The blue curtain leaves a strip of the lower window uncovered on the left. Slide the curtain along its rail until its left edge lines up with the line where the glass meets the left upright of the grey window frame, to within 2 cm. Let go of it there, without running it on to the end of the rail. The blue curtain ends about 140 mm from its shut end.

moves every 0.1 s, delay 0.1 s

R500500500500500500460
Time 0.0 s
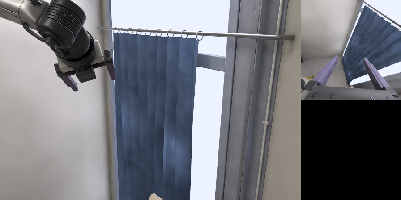C517 R464536406499555584595475517080e395488373

R507502501499502499460
R517505503498506497460
R529508505498510495460
R541511507497514494460
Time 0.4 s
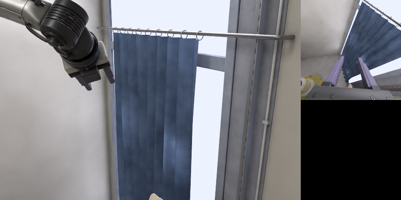C517 R471538408508557582595471510030e396488373

R547514508496516493470
R549514508495517492500
R549513508495518492500
R548513509495518492500
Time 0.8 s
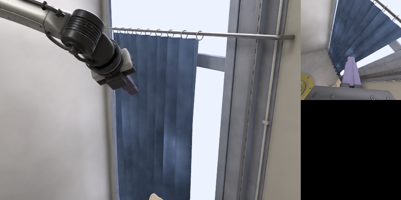C517 R492544411534560573592461489000e400489374

R547513510495517492500
R547513510496517491500
R547513511496518491500
R546513513495518492500
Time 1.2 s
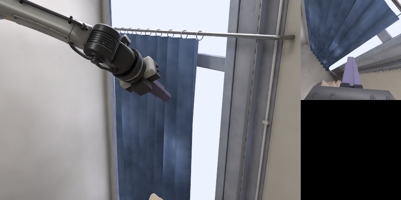C517 R513550416558559557581449470000e407491377

R539510513496515493500
R528508511497511494500
R517504507498507496500
hold
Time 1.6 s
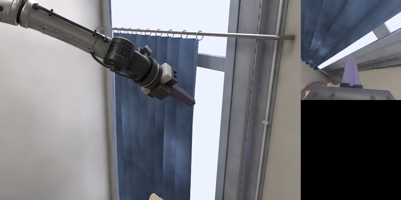C517 R526554420571556543570442460000e414493382

hold
R500500500
hold
R507504505
R516509513
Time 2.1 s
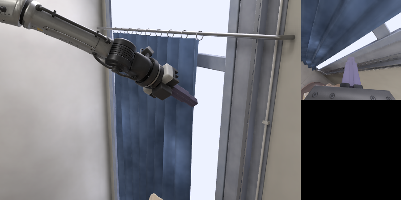C517 R527554421572556542570441459000e415494383

R520511519500501500500
R517510520
R508507520500499500500
R497503521500496500500
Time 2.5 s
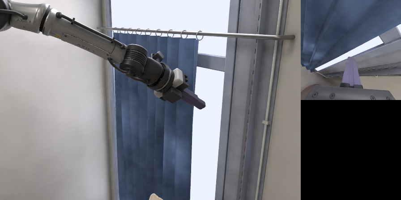C517 R534559429572556542570441459000e423498387

R489501522501494500500
R486500523501494500500
R483500526500493500500
R481500530500492500500
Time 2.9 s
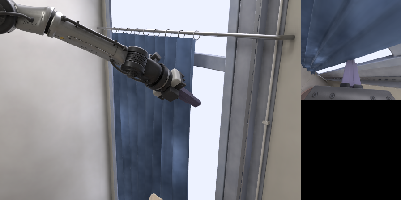C517 R529559439568556548573442464000e421497389

R479500533500492500500
R479500534500492500500
R479500532500491500500
R480500531500491500500
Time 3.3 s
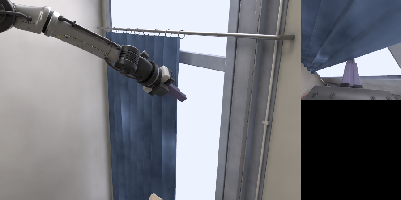C517 R520559453562556556577441474000e419497392

R484500525500493500500
R489500517500496500500
R493498506
R496495493500499500500
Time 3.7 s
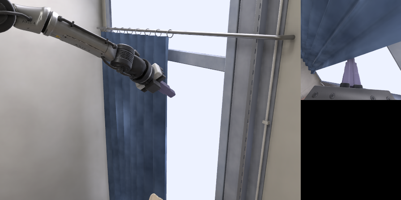C517 R514559463557556561578441481000e417497394

R494490483
R487484478
R488485482
R494494491
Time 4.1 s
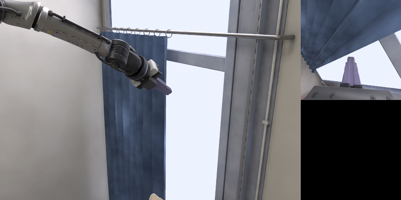C517 R510553455557555561578441481000e411493389

hold
hold
R499499500500500500540
R492493493500500500540
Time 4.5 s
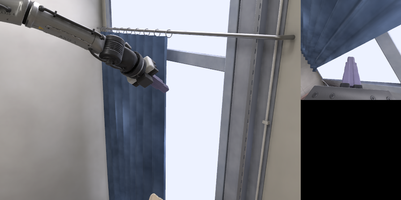C517 R509553454556556561579441481000e410493389

R483487486500500500540
R476481480500500500540
R474479477500500500540
R478483480500500500532
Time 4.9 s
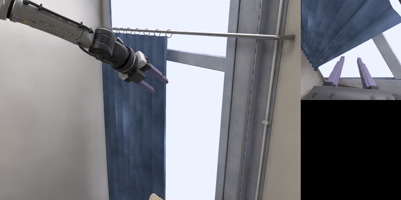C517 R501546447557555561578441481055e399489383

R485490487
R493495494
hold
R500500500
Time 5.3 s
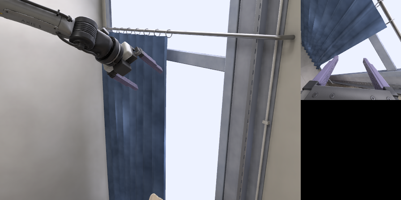C517 R495542442557555561578441481080e394488381

hold
R500500500
hold
hold
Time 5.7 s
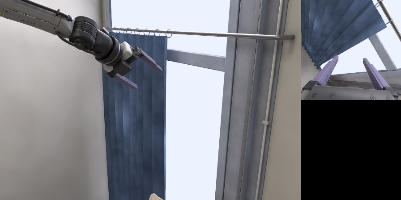C517 R495542442556555561578441481080e394488381

hold
hold
hold
hold
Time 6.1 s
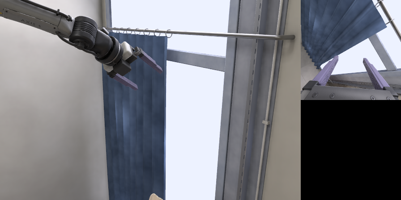C517 R495542442556555561578441481080e394488381

done
